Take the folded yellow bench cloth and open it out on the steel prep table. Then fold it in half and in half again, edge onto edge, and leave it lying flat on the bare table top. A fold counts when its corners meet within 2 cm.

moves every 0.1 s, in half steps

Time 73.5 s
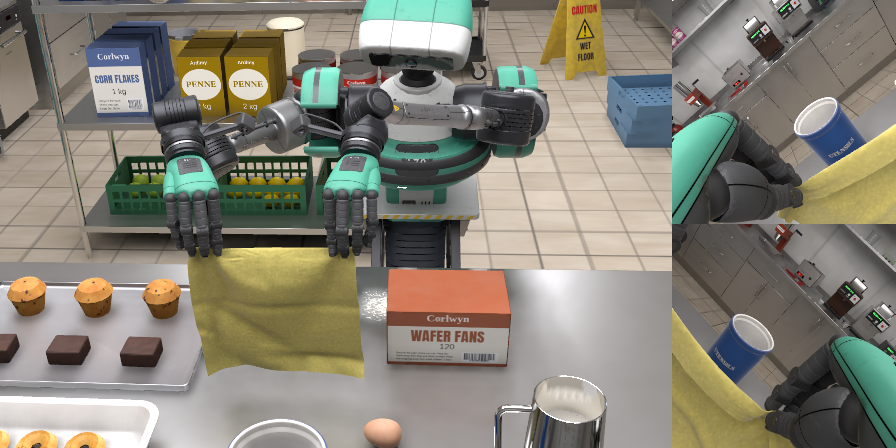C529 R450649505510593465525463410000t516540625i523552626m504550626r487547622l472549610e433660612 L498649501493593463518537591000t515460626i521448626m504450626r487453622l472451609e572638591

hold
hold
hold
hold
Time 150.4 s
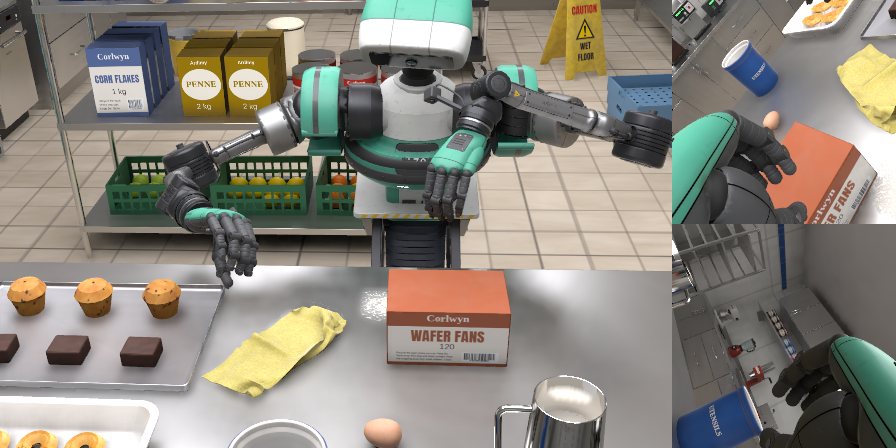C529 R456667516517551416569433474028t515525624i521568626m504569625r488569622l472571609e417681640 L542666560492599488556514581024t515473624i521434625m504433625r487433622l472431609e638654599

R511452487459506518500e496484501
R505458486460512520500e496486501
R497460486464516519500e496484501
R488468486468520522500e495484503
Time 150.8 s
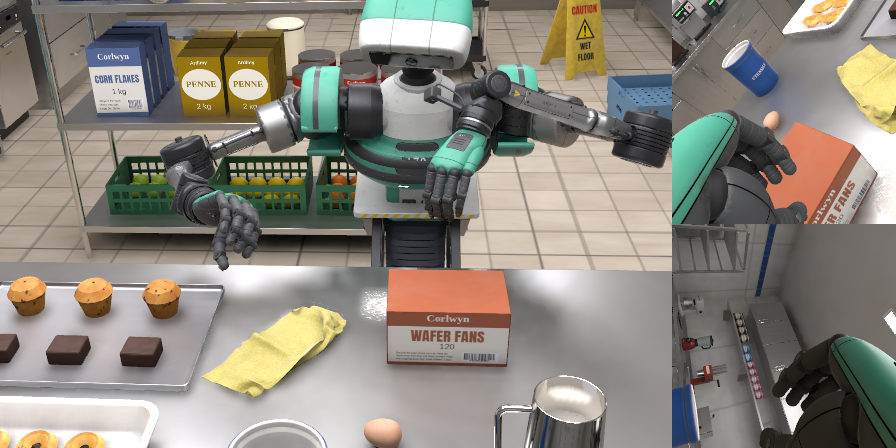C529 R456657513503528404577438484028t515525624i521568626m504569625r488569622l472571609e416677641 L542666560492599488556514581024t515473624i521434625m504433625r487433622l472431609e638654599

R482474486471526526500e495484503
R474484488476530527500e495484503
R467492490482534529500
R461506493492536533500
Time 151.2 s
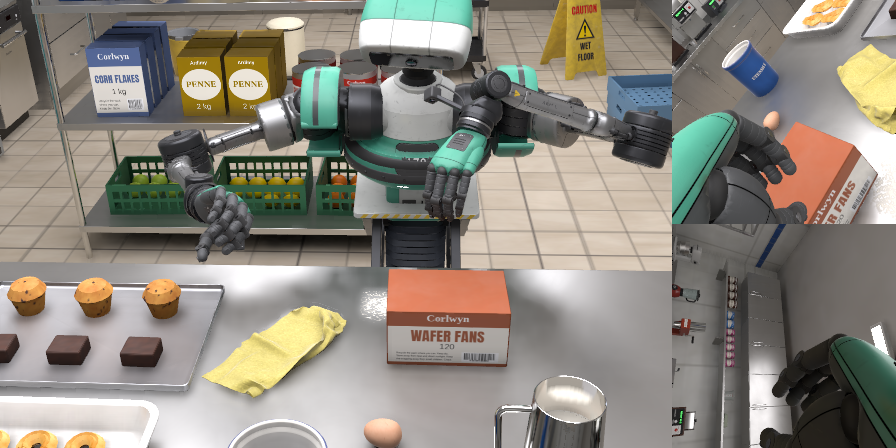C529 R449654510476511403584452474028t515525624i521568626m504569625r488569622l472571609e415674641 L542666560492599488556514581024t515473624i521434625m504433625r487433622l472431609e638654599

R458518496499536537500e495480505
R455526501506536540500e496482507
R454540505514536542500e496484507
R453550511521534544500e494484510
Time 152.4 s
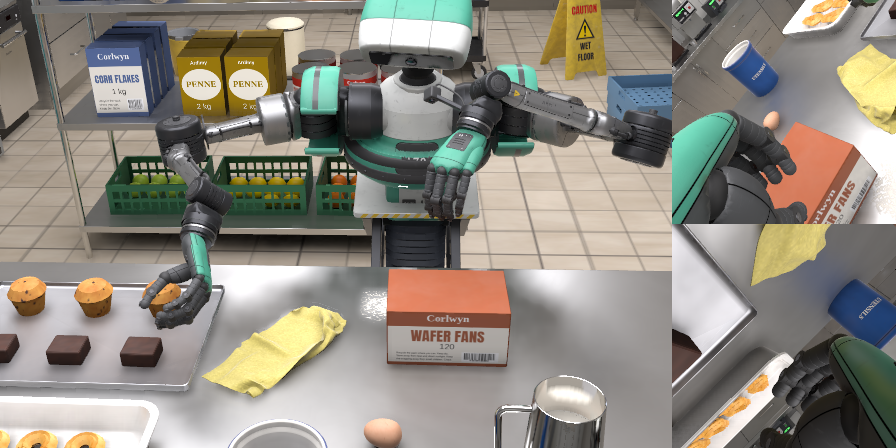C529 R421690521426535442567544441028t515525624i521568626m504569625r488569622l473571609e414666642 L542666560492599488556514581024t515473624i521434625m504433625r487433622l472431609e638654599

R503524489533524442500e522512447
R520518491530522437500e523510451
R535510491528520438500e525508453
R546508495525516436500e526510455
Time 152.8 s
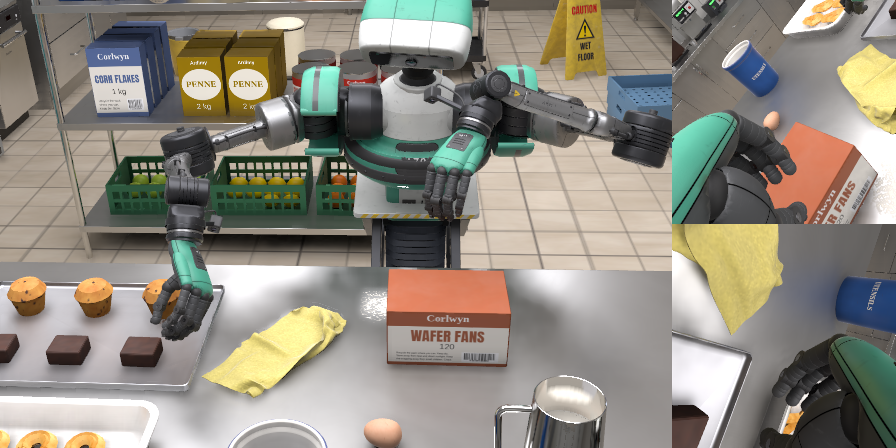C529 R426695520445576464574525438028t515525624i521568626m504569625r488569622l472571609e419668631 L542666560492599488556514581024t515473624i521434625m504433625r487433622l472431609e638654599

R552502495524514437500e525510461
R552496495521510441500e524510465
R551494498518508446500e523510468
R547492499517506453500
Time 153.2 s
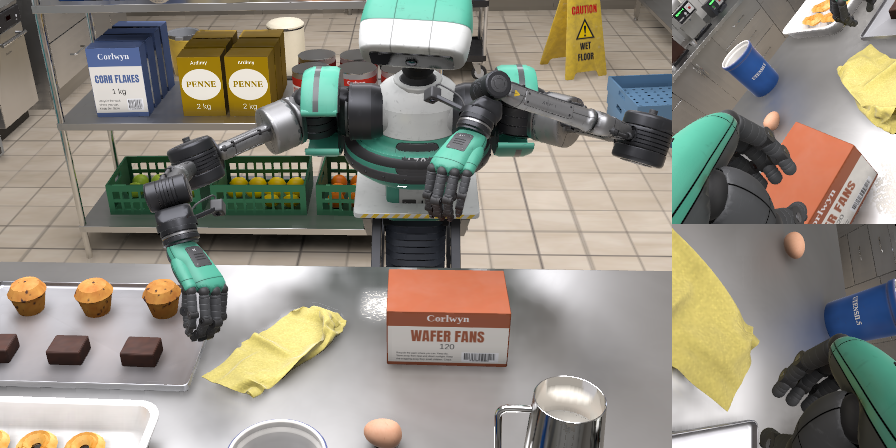C529 R439695520481596480576502435028t515525624i521568626m504569625r488569622l472571609e424670623 L542666560492599488556514581024t515473624i521434625m504433625r487433622l472431609e638654599

R543490500517504459500
R537488501512502464500
R531490501509502471500
R523492503509500477500
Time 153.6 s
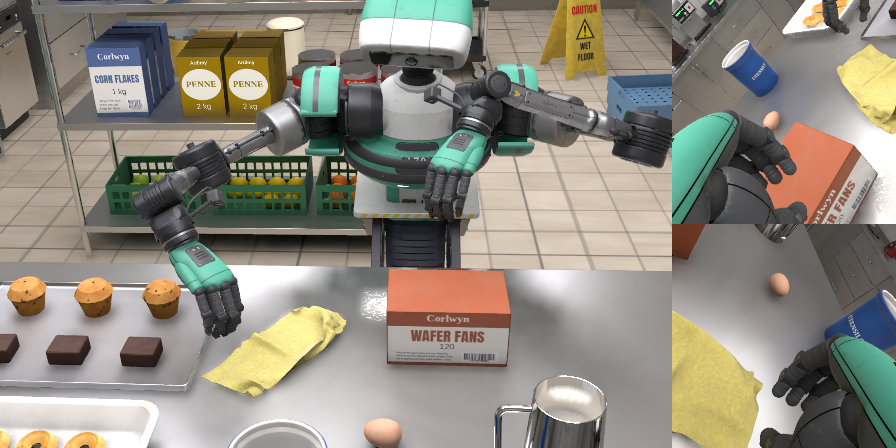C529 R448693520505599489574489433028t515525624i521568626m504569625r488569622l472571609e428671619 L542666560492599488556514581024t515473624i521434625m504433625r487433622l472431609e638654599

R515494502506500484500
R508496500
R502498500
hold
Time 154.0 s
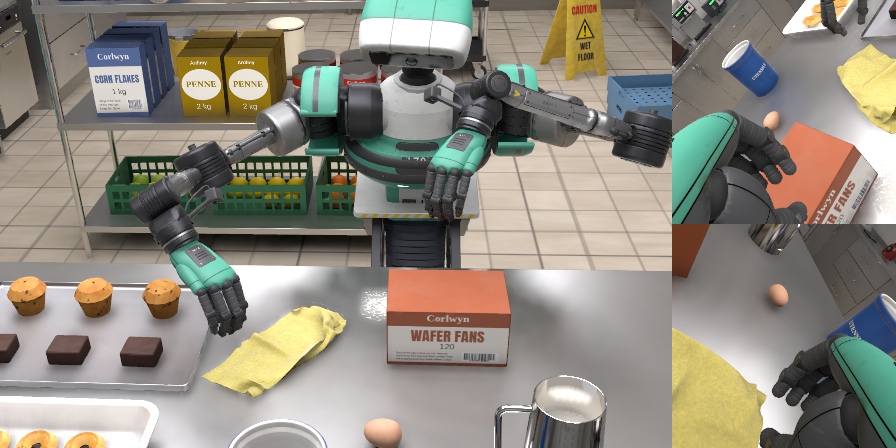C529 R449692520510599491573486433028t515525624i521568626m504569625r488569622l472571609e429672618 L542666560492599488556514581024t515473624i521434625m504433625r487433622l472431609e638654599

hold
L480508503500494500500
L456516507502488500500
L432524508503482497500
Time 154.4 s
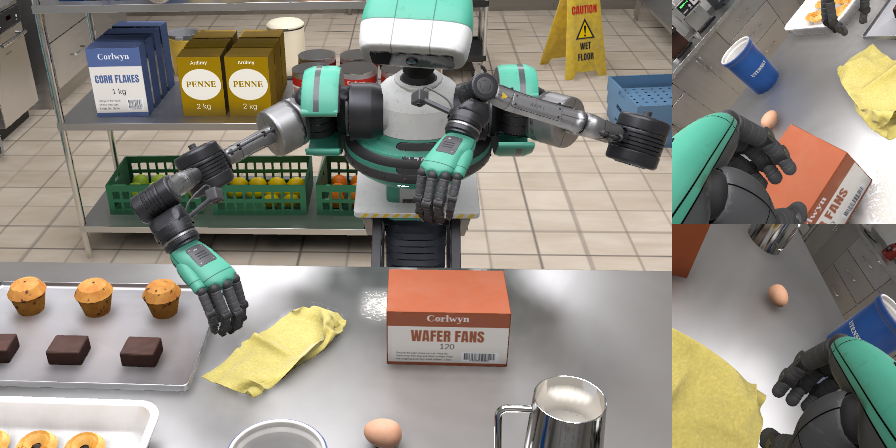C529 R449692520510599491573487433028t515525624i521568626m504569625r488569622l472571609e429672618 L536668561493599489551513585024t515473624i521434625m504433625r487433622l472431609e634654597

L416530508503478497500
L408534510503476497500
L408534510503474497500e394484464
L411536507504474499500e397486474
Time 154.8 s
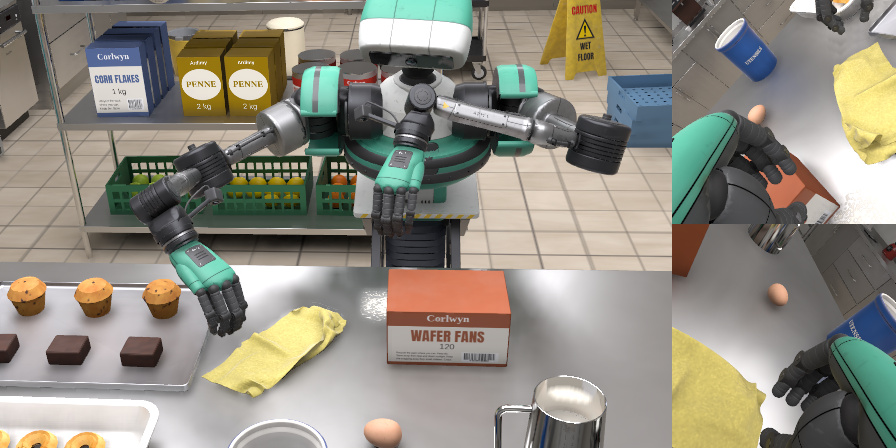C529 R449693520510599491573487433028t515525624i521568626m504569625r488569622l472571609e429672618 L516676563497600491535509593024t515473624i521434625m504433625r487433622l472431609e613651588

L414538501502476500500
L414542494504478499500
R500502500500498500500 L417546488506480499500
R500512500502494501500 L419548481506480499500
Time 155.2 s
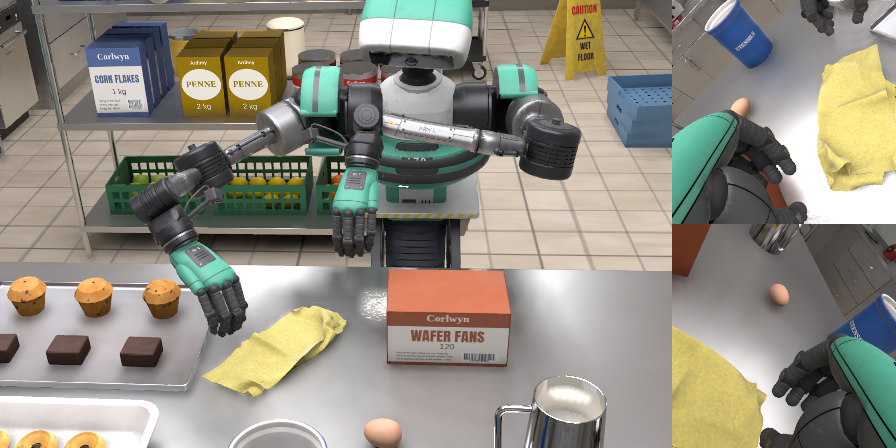C529 R449693520510599491574487434028t515525624i521568626m504569625r488569622l472571609e429672618 L498685561499600495519505598024t515473624i521434625m504433625r487433622l472431609e591651585

R500522498503488505500 L420548476504480499500e408506510
R497534497506482509500 L420550476504480501500e408492519
R497542497507478511500 L422550476504482501500e409496524
R495548495507476513500 L430556476504484501500
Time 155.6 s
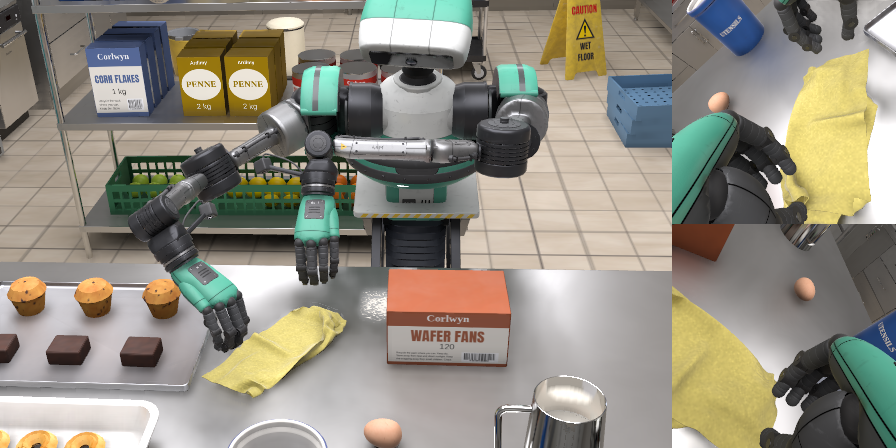C529 R448701520504600496583494444028t515525624i521568626m504569625r488569622l472571609e433671613 L481696556500600499505501600024t515473624i521434625m504433625r487433622l472431609e571652588

R495546495507476513500 L441562479504488501500
R497534497506480509500 L463558484502494501500
R500526498506486507500 L483548490
R500512500 L497528495
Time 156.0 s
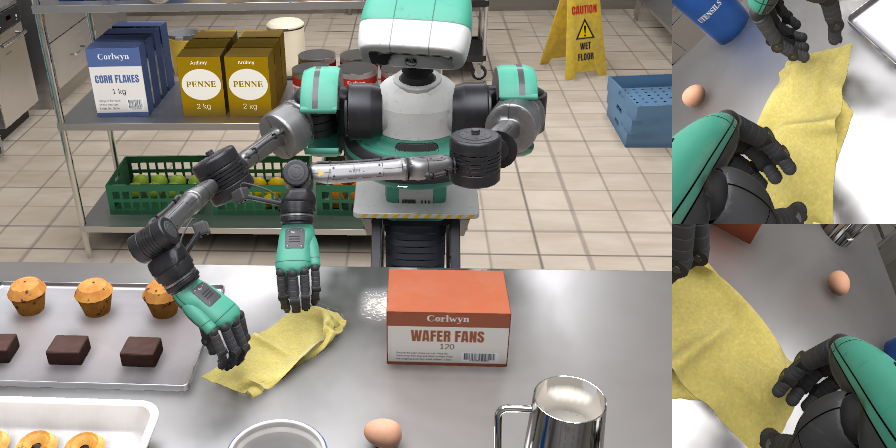C529 R447709519498600501589502455028t515525624i521568626m504569625r488569622l472571609e441670607 L474708553500600501501499600024t515473624i521434625m504433625r487433622l472431609e559658593

R500502500500498502500 L500508498498500500500
hold
hold
R500504502 L500502516
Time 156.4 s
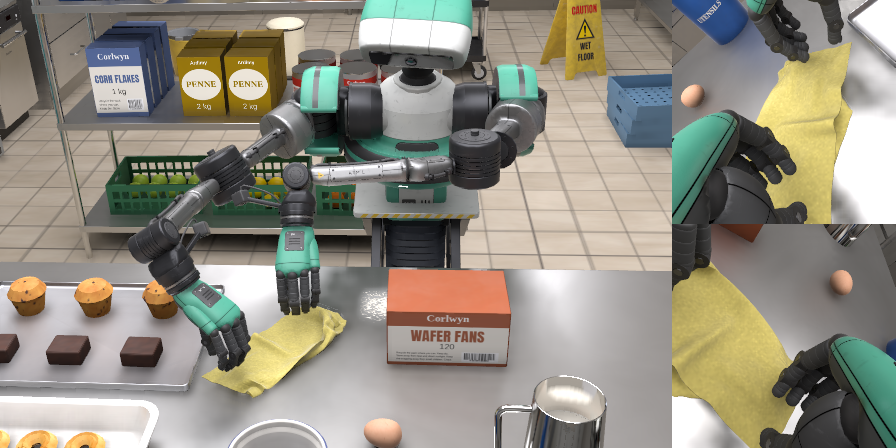C529 R447709519498600501590502456028t515525624i521568626m504569625r488569622l472571609e441670606 L474708553500600500501500600024t515473624i521434625m504433625r487433622l472431609e559659593

R502508501 L499506531
R502512500 L500512535
R500516500 L502518526
R500518500 L503520514
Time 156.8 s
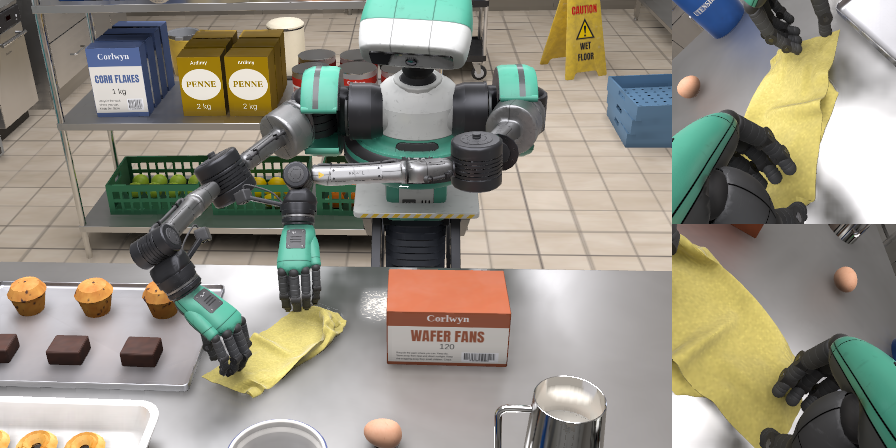C529 R447712519498600501590502456028t515525624i521568626m504569625r488569622l472571609e441671607 L474711560500600500501500600024t515473624i521434625m504433625r487433622l472431609e560660592

R500518500 L501520504
R500514500 L500516500
R500512502 L500512502
R500508502 L500508502
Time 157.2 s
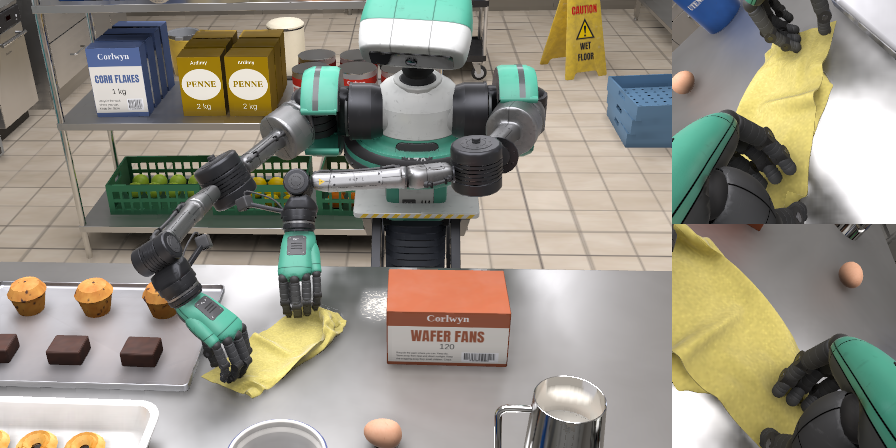C529 R447715519498600501590502456028t515525624i521568626m504569625r488569622l472571609e441672607 L474715560500600500501500600024t515473624i521434625m504433625r487433622l472431609e560662592

R500504500
L500502500
hold
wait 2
R500500502
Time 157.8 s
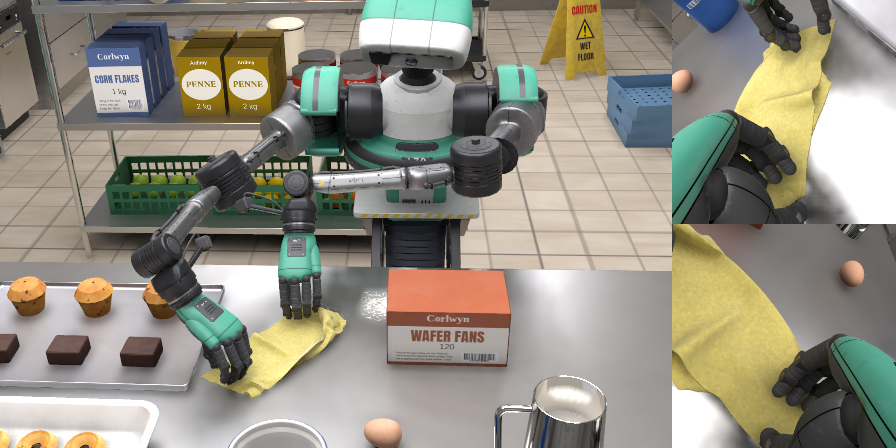C529 R447715519498600501590502456028t515525624i521568626m504569625r488569622l472571609e441673607 L474715560500600500501500600024t515473624i521434625m504433625r487433622l472431609e560662592

R500502502 L500500500
R500504500 L500502500
R500506500 L500504500
L500504500
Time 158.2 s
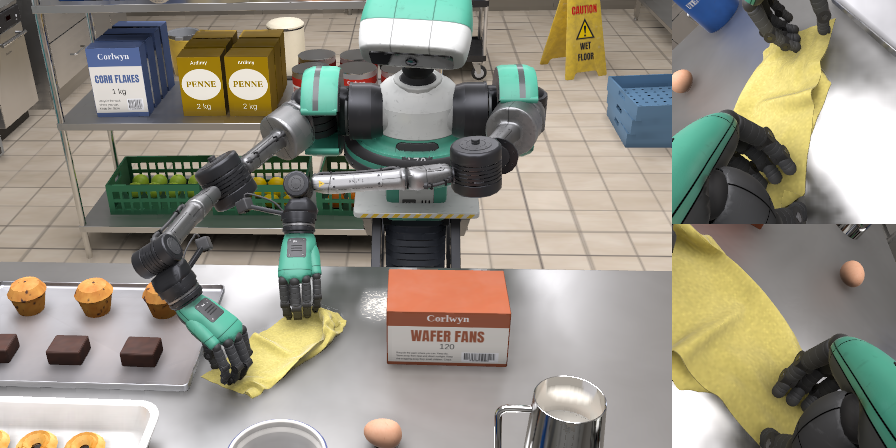C529 R447716519498600501590502456028t515525624i521568625m504568625r488569622l472571609e441673607 L474716560500600500501500600024t515473624i521434625m504433625r487433622l472431609e560662592

Ri500501500
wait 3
L500502500
Ri500502500
R500506500 L500502500
L500504500i500499501m501499501
Ri500502501
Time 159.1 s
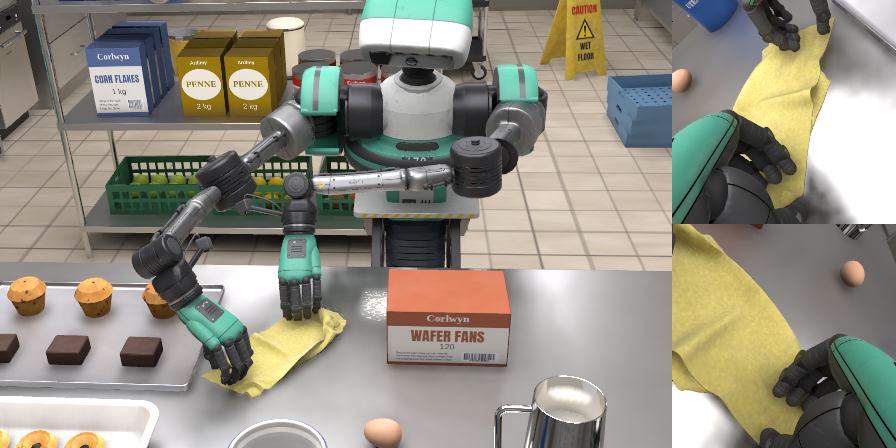C529 R448716519498600500590502455028t515525624i521568625m504568625r488569622l472571609e441673607 L474716560500600499501501600024t515473624i521434625m504433625r487433622l472431609e560663592

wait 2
Li499499500
Rt500505500i500496500m500495500r500495500l500495500 L500504498504500501500t500496500i500505500m500505500r500505500l500506500
R498508500 L501504498508500500500
Ri500496500r500495500l500495500 L501506496510500500500t500496500i500505500m500505500r500505500
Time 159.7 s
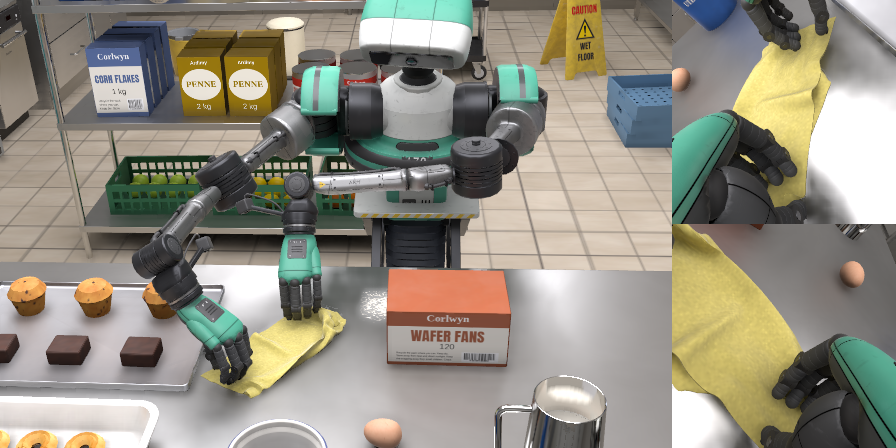C529 R448716519498600500590502456022t515528624i521565625m504565625r488565622l472567609e441673607 L474716560500600502501498600018t515471624i521437625m504437625r487437622l472435609e560663592

Rt500504500i500496500m500495500r500495500l500495500 L499506496t500496500i500505500m500505500r500506500l501506500
Rt500503500m500496500r500495500l500495500 L499506496i500505500m500504500r500505500l501506500
Rt500503500i500497500m500496500r500495500l500495500 L499506496502500500500t500497500m500504500r500506500l500506500
Rt500504500i500497500m500496500r500495500l500495500 L499506494t500496500i500504500m500504500r500506500l500506500
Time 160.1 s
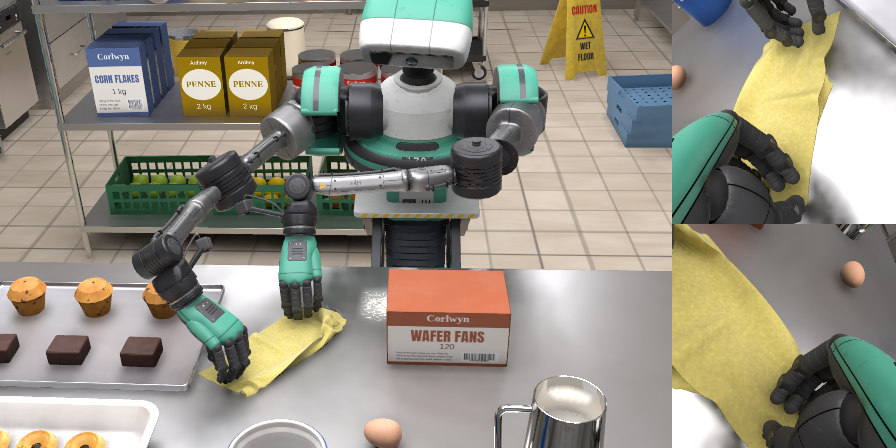C529 R448716519498600500590502456013t515532624i521560625m504560625r488560622l472562609e441673607 L475716559500600504501496600008t515467624i521444625m504443625r487443622l473442609e560663592

Rt500504500m500496500r500495500l500495500 L499504494t500496500i500504500m499504500r500506500l500505500
Rt500504500i500497501m500496500r500495500l500495500 L499504496t500496500m500504500r500506500l500506500
Rt500504500m500496500r500495500l500495500 L499504496t500496500i500504500m500504500r500506500l500506500
Rt500504500i500497501m500496501r500495500l500495500 Lt500496500i500503500m500504501r500505500
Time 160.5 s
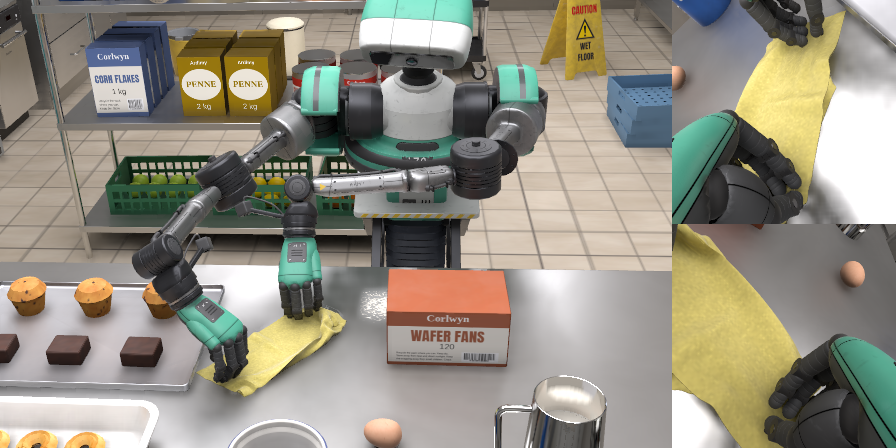C529 R448716519498600500590502456004t516537624i521556625m504555625r488554622l472556609e441673607 L475716558500600505501495600000t515462624i521449625m504448625r487450622l472448610e560663592

Rt499504500i500496500m500496500r500495500l500495500 L498504499t500495500i500503500m500504501
Rt499504500i500496500m500495500r500495500l501495500 L498504499t500495500i500503499m500504500
Rt500504500i500496500m500495500 Lt500494500m500503500
R498500500t500505500i500496500m500495500 L500498498t500492499
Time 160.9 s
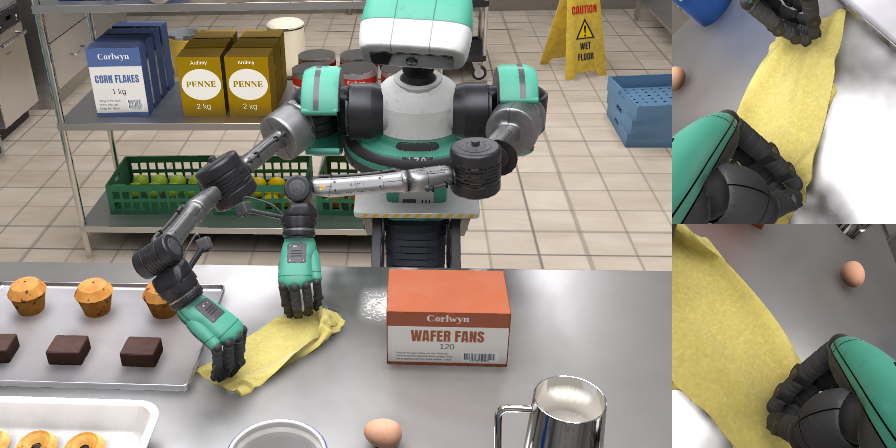C529 R448716519498600500590502456000t515540625i521551625m504550625r488548622l473550609e441673607 L474716557500600505501495600000t515461625i521451625m504452625r487453622l472451610e560663593

R500486502t500506500i500496499l500499500 L499484496t500492499
R503468503t500507500i500496499 L499466494498500500500t501493497i499502499
R503448505t501505498 L499448496496500501500t501489496i499505499m500503499
R504452507t501511496i500493497m501497498 L502452500496500499500t501484495i499509497m500505498
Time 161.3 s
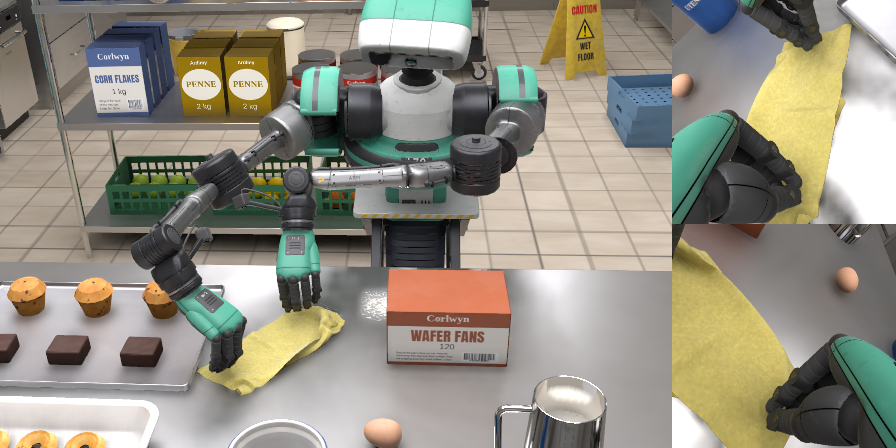C529 R448710520498600501590502456000t515541626i521551626m504548626r488547622l472549609e440671608 L474710556500600504501496600000t515458625i521448626m504452626r487453622l472451610e560661592

R503474505t501516495i499490496m501496498 L502474500i499510497
Rt501516495i499490496m501495498 Lt500499500i500501500m500497500r500496500l500497500
Rt500502499i499500500m500503500r500503500l500504500 Ll500496500
hold
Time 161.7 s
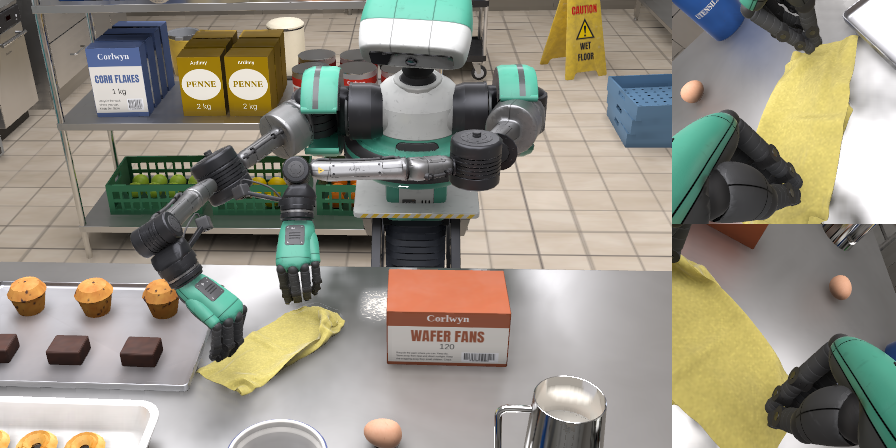C529 R448707520498600501590502456000t515543625i522551626m504548626r488548622l472549609e439670608 L474707556500600503501497600000t515458626i521448626m504451626r487451622l472449609e559659593

Rr500503500
Rt501503499i500498499m500500499 L500498502t500498499
Rt501504499i500497499 L500498502
hold
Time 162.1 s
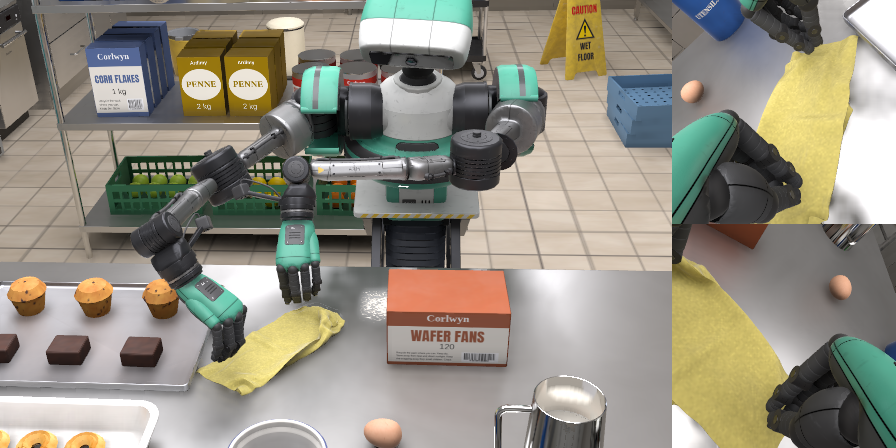C529 R448707520498600501590502456000t515542625i521552626m504550625r488551622l472553609e439670608 L474706556500600503501497600000t515458625i521448626m504450626r487449622l472447610e559659593

Rt501505499 Li499502499
hold
Rt501504499 Lt501497499i500502499m500500499
Rt500503499 Lt501496499i500503499
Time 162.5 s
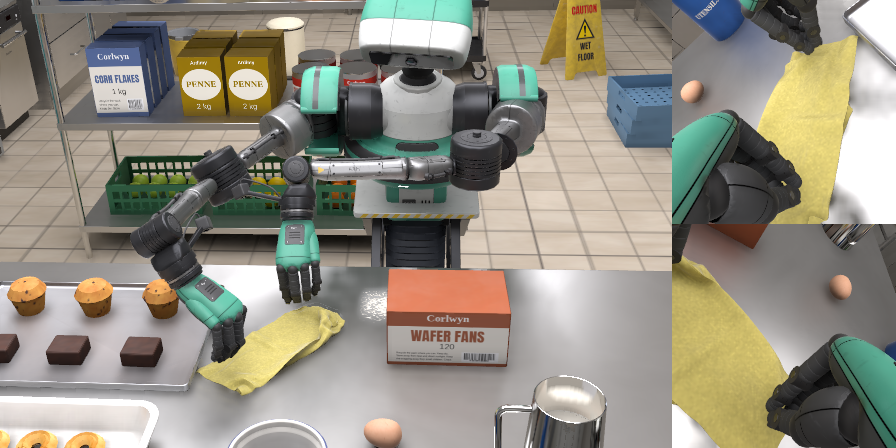C529 R448707520498600501590502456000t515542625i521552626m504550625r488551622l472553609e439670608 L474706556500600503501497600000t515458625i521448626m504450625r487449622l472447610e559659593

Ri500498499
Lt501496499m500501500
Ri500498499
Rt500503498i500497499
Rt500504498
hold
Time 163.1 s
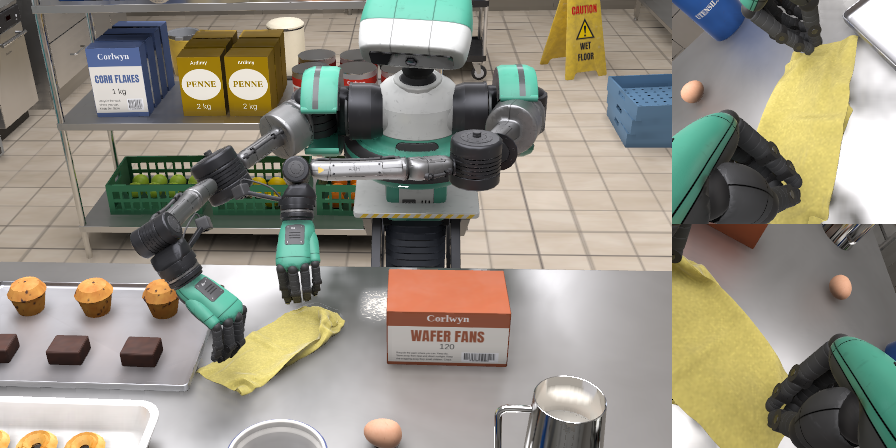C529 R448707520498600501590502456000t515542624i522552626m504550625r488551622l472553609e439670608 L474706556500600503501497600000t515458625i521448626m504450625r487449622l472447610e559659593

Rt501506499i499496499
Rm500499500
Rt501505499
Rt500503499i500497499
Rt500502499i500498499
hold
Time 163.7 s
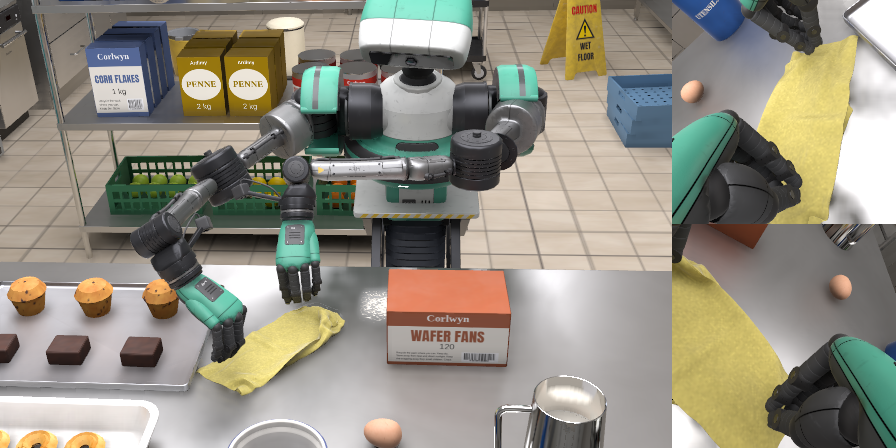C529 R448707520498600501590502456000t514542625i522552626m504550625r488551622l472553609e439670608 L474706556500600503501497600000t515458625i521448626m504450625r487449622l472447610e559659593

hold
Rt500504498i499497499
hold
hold
Rt501505499
hold
Ri500497499
Rt501504499
Ri500497499
hold
Lt500497499i500503499
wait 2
Rt500503498
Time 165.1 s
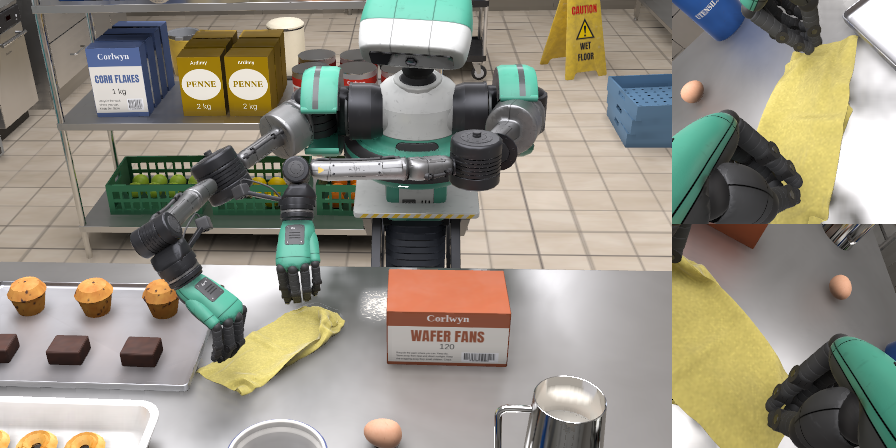C529 R448707520498600501590502456000t515542625i522552626m504550625r488551622l472553609e439670608 L474706556500600503501497600000t514458625i522448626m504450625r487449622l472447610e559659593

hold
Li499503499
Rt501505499
hold
Lt501496499
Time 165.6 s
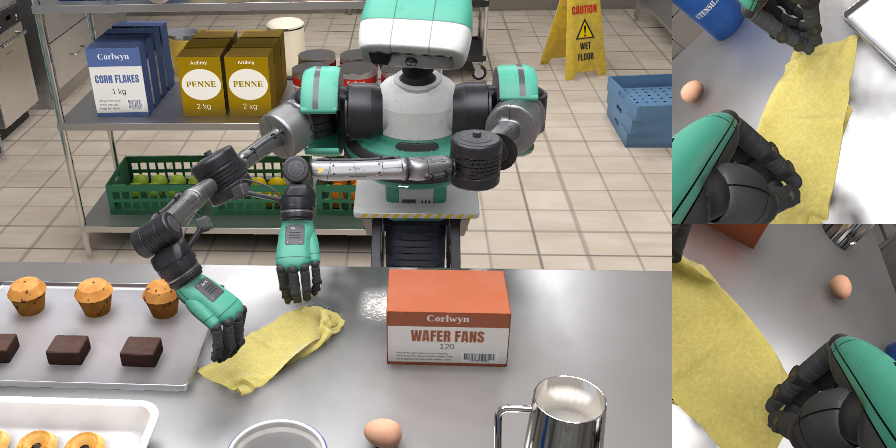C529 R448707520498600501590502456000t515542624i522552626m504550625r488551622l472553609e439670608 L474706556500600503501497600000t514458625i521448626m504450625r487449622l472447610e559659593

hold
Rt500504498
hold
Lt501497499i500502499
hold
hold
Li500503499
Lt500496498
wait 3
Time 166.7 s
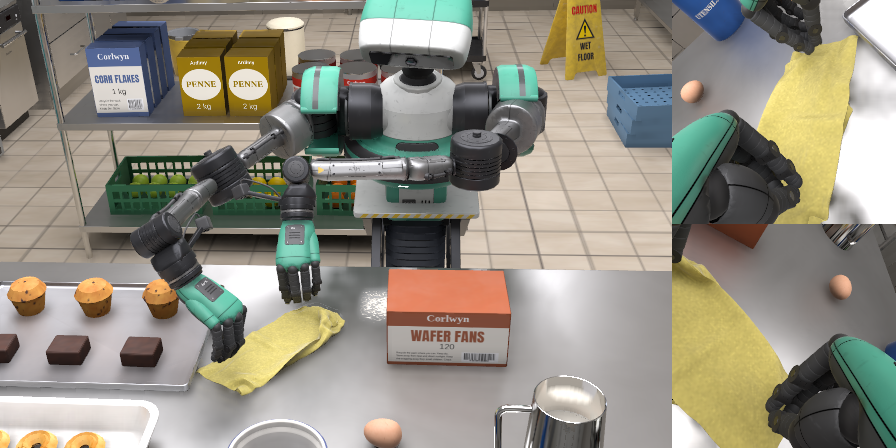C529 R448707520498600501590502456000t514542624i522552626m504550625r488551622l472553609e439670608 L474706556500600503501497600000t514458624i522448626m504450625r487449622l472447610e559659593

Lt501495499i499504499
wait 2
Lt501497499i500503499
Li500502499
hold
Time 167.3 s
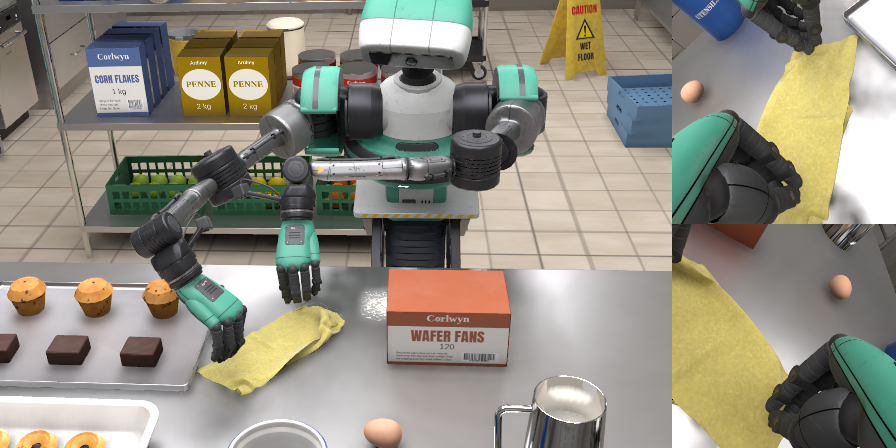C529 R448707520498600501590502456000t514542624i522552626m504550625r488551622l472553609e439670608 L474706556500600503501497600000t515458624i521448626m504450625r487449622l472447610e559659593

hold
Lt500496499i500503499
hold
Rt501505499
hold
Li499503499
Rt500504499
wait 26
Lt501497499
hold
hold
hold
hold
hold
hold
hold
Ri500498499
hold
hold
hold
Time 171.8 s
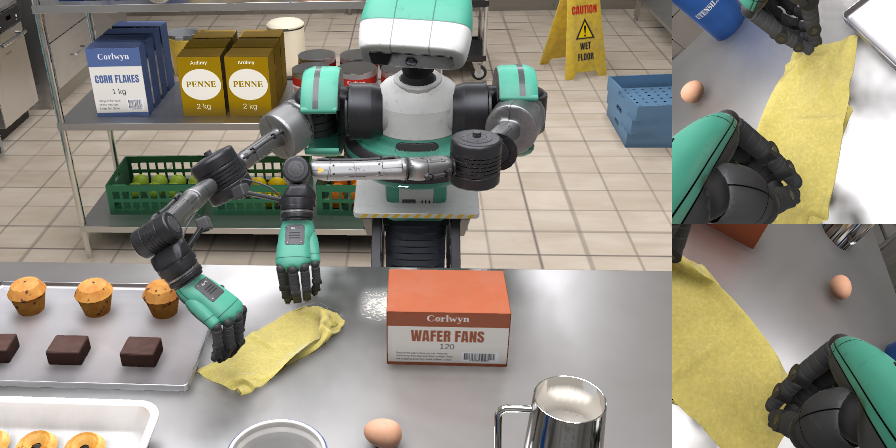C529 R448707520498600501590502456000t514543624i522552626m504550625r488551622l472553609e439670608 L474706556500600503501497600000t514458625i521448626m504450625r487449622l472447610e559659593

Ri499497499
hold
hold
hold
hold
hold
hold
Ri500497499
hold
hold
hold
hold
Li500502499
hold
hold
Lt500496498i500503499
hold
hold
hold
hold
Lt501496499
Li499503499
hold
hold
hold
hold
hold
hold
hold
hold
hold
hold
Li500503499
hold
hold
Rt501504499
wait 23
R498504499 L502504501500498502500
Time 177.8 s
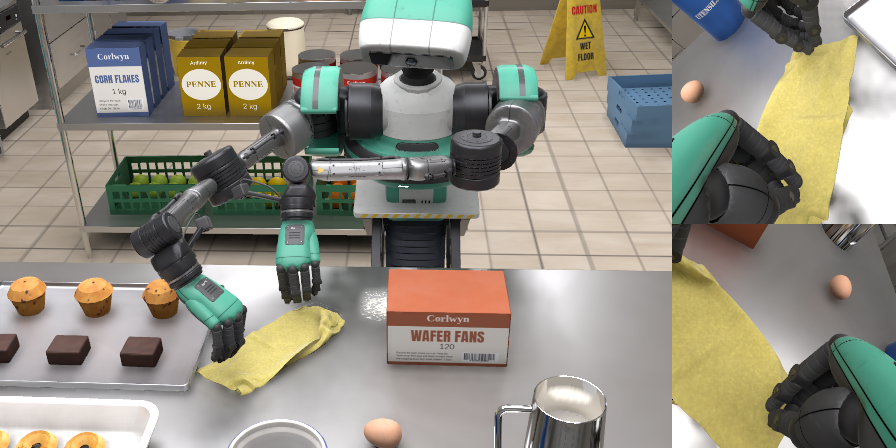C529 R448707520498600501590502456000t515543624i522552626m504550625r488551622l472553609e439670608 L474706556500600503501497600000t515457624i522448626m504450625r487449622l472447610e559659593

R491520496501504504500 L506520499502492501500
R488534495503506505500 L509536496502488501500
R493536496 L507536496
R498530499500502500500 L504528499
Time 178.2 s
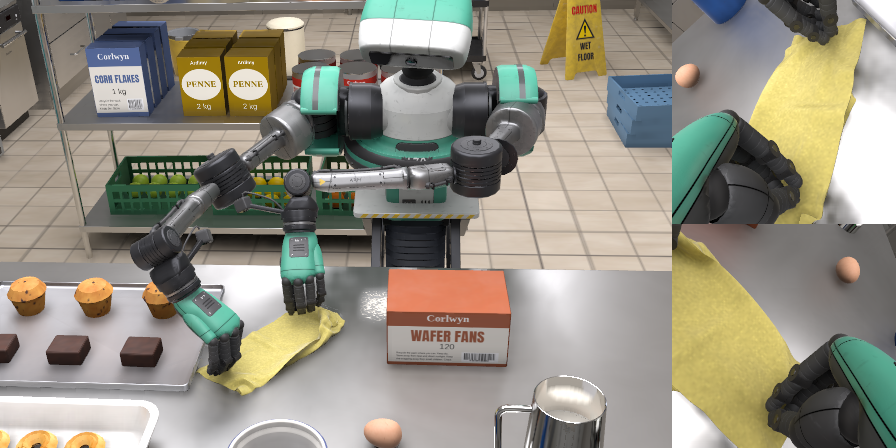C529 R446713519496600503588505453000t515543624i522552626m504550625r488551622l472553609e441672607 L476713556499600504495496600000t515457624i522448626m504450625r487449622l472447610e560662592

R500520500 L500520500
R500514502t500506498i499494498m500495499r500496500l500498500 L500514502
R502510501t501511497i499491497m500494499l500496500 L500506502t501491498i499507498m501505499r500504500l500504500
R500508500t501514496i499489496m500493498 L500504500t501486497i499510497m501506499
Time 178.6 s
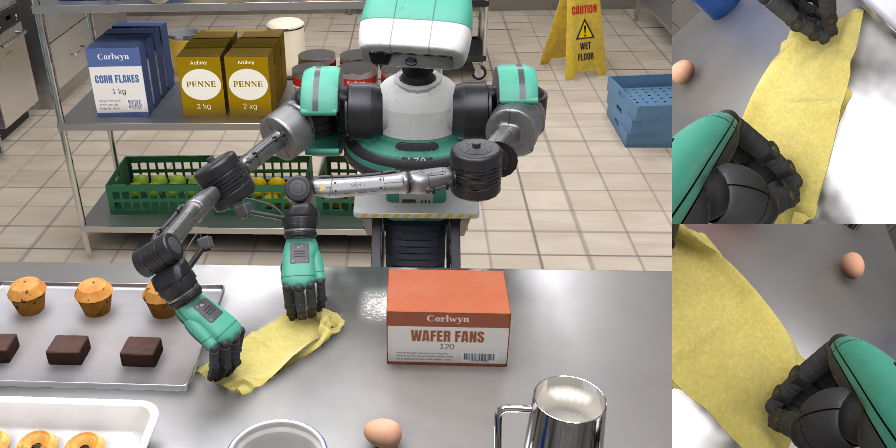C529 R446716519496600502588504453000t514543625i522550625m504548626r487547622l472550609e441673607 L476716556499600504495496600000t515457624i522448626m504451625r487451622l472449610e560664592

R498508500t502515496 Lt501485496m501506498
Ri498491497 L500502500
R498506500m501496498 L500502500i498509496
Lt502486495
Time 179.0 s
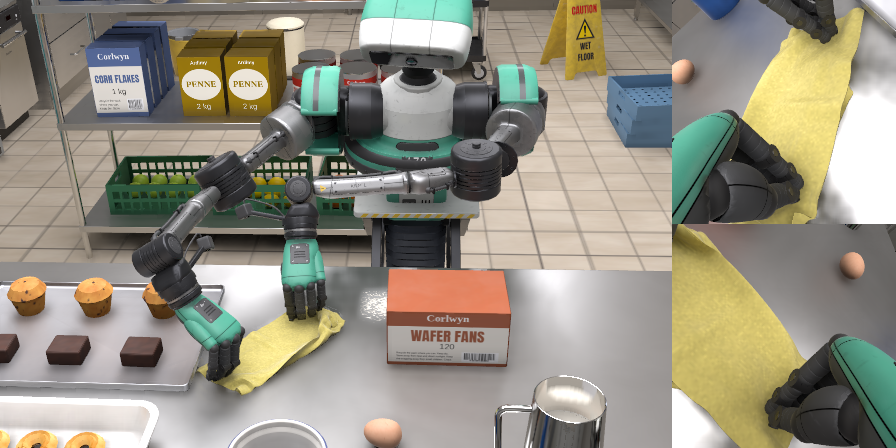C529 R446716519496600502588504453000t514543625i521550625m504548626r488547622l472549609e441673607 L476716556499600504495496600000t514456625i522449626m504453625r487453622l472451610e560664592

L500502498502500500500
hold
hold
L500502500
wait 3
Rt502513496i499493497m500497498r500502500l500501500 Lt502489496i498508497m500503498r500499500l500499500
R498504500t502502498i500504501m500506499r499508500l498508501 Lt501499499i499500500m499495500r500492500l498493501
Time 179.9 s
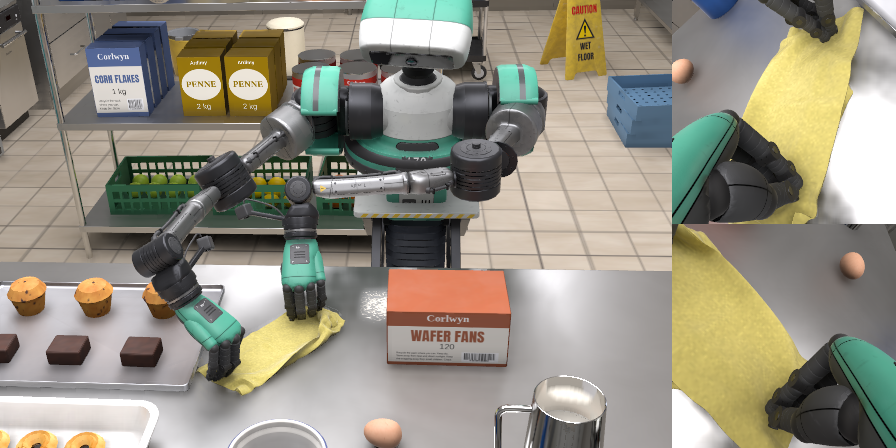C529 R446716519496600502588504453000t514543625i521550625m504548626r488547622l472549609e441673607 L476716556499600504495496600000t514455625i522449626m504453625r487453622l472451610e560664592

Rt501489500i501513501m500516500r500516500l499516501 Lt501512500i500490500m500487500r499485500l499486500
Rt502486499i500516501m499518500r500518501l500518500 Lt501517500i500486500m500483500r500483500l500482500
Rt501484500i501518500m500515500r501511500 Li500484500l501488500
R502504500i499518499r500508500 Li500485499m500491500r501493500l501493499
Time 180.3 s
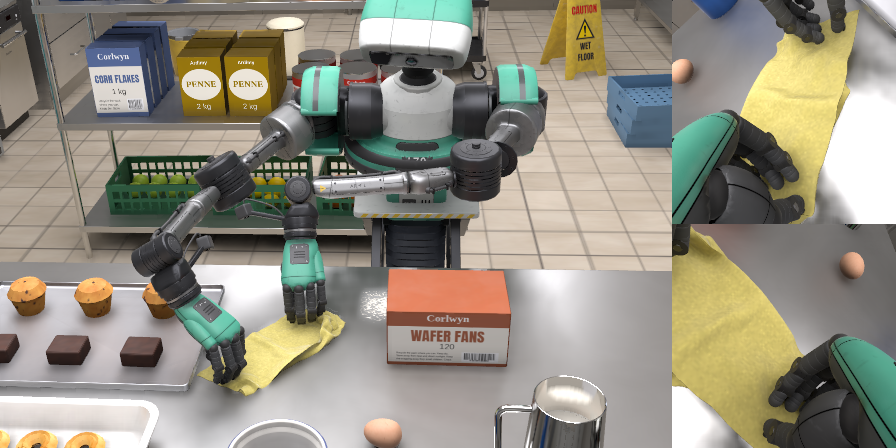C529 R446716519496600502588504453017t515531625i521560625m503564625r487565622l472567610e441673607 L476716556499600504495496600016t515469625i521439625m504437625r487436622l471434610e560664592

Ri499515499m501505500l501504499 Li500489499m500495500l501497499
R500504500i499511499m501501500 Li500492499m500496500
Rm500501500
R500502500i500503501 Lt500497500i499492501m500497501r500501500l500501500
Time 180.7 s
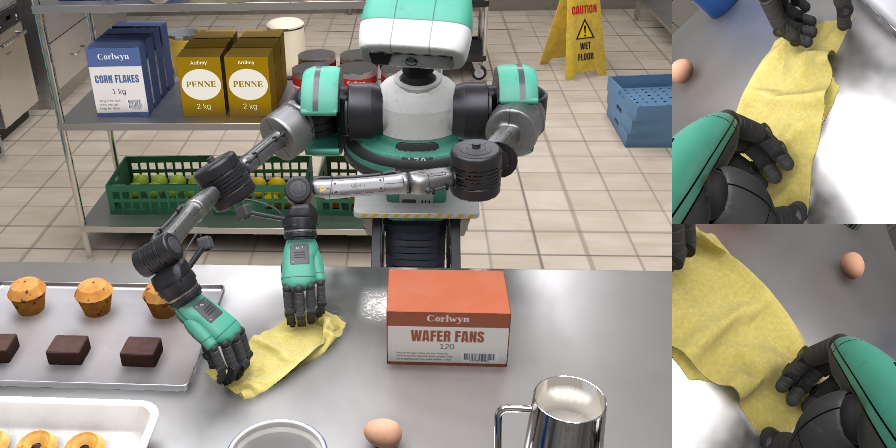C529 R446716519496600502588504453030t515526625i520573624m504568625r487568622l473570609e441674607 L476716556499600504495496600026t515472625i521429624m504433625r488433622l472431609e560664592

Rt500503499i500507501r500499500l500499500 Lt500492498i500498501m500500501
Rt500508498i501502501m500499500 Lt501488497i500503501m500502500
R500504500t501512498i501498501m500498500 Lt501488496i500506500m500503499
Rt501512497i500494500m500497499 Lt501492498
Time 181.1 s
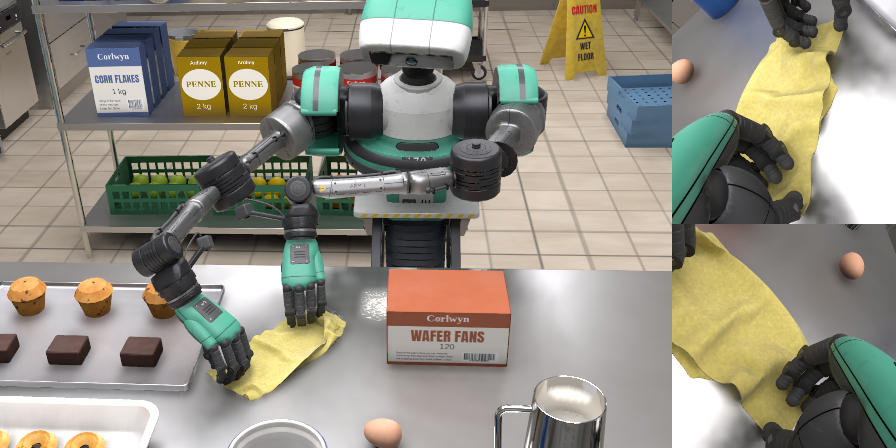C529 R446716519496600502588504453025t515532623i521576625m504568625r487568622l473570609e441673607 L476716556499600504495496600015t516462622i521430625m504434625r488434622l472432609e560664592

Rt500494501i500498501m500500501r500501500l500501500 Lt500497499
Ri500497501 L498500500m500501500
Rt499489502i500497501m500502501 Lt499503501i500499500r500501500l500501500
R498504500i500496500 Lt499504502i500498501m500500501
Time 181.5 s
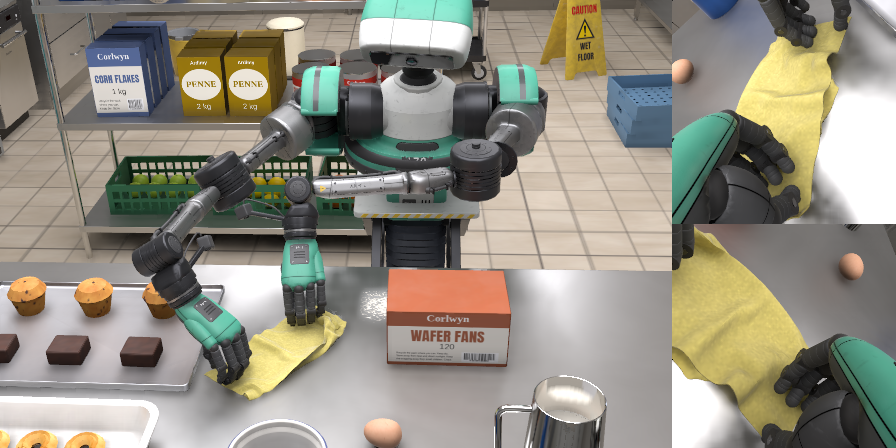C529 R446716519496600502588504453027t515528624i521572626m504568626r487568622l473570609e441673607 L476716556499600504495496600010t516459621i521432624m504435624r488435622l472433609e560664592

Ri500496500 Lt499514503i500502501m500498501r500499500l500499500
R500504500i501497500 L500502500i501503501r500498500
L500502500i501503501
Ri501499500
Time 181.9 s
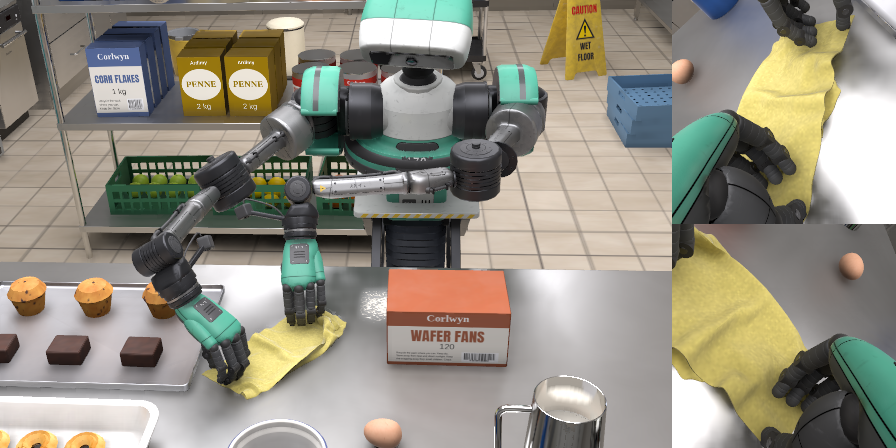C529 R446716519496600502588504453027t515526624i521567625m504568626r487568622l473570609e441673607 L476716556499600504495496600023t515472624i521434625m504434625r488433622l472432609e560664592

Lt500501500
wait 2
R498504500500500498500i499500500 L500504500498500499500
R498508500499500494500 L500506502491500498500
R498508500496500493500i499501500 L499508502489500499500i499499500
